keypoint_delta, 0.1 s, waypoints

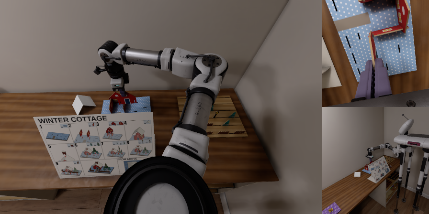R -189 501 466, 1 100 -1, -11 1 99, 2. Base. Head 0 53. Camera 665, 0 80 61, 100 0 0

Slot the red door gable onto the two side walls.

R444501493498499506499499497 B500500500 E500497
